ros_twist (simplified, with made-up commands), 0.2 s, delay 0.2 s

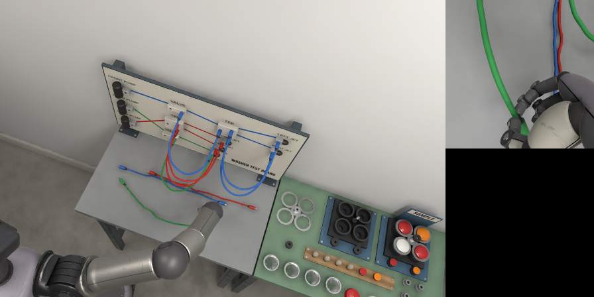R 354 -498 52, -31 -30 -90, 78 47 -42, 0, tips 15 31 90, 17 46 91, 6 38 53, -8 36 47. Base. Camera -23 -455 1443, 45 -3 -89, 15 -98 11

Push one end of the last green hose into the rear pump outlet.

twist: {linear: {x: 0.006, y: 0.024, z: 0.273}, angular: {x: -0.41, y: 0.55, z: 0.15}}
gripper: {position: 0.000}
thumb: {thumb_x: 0.000, thumb_y: 0.000, thumb_z: 0.000}
index: {index_x: 0.000, index_y: 0.000, index_z: 0.000}
middle: {middle_x: 0.000, middle_y: 0.000, middle_z: 0.000}
ring: {ring_x: 0.000, ring_y: 0.000, ring_z: 0.000}
cmd_vel: {linear: {x: 0.000, y: 0.000}, angular: {z: 0.00}}
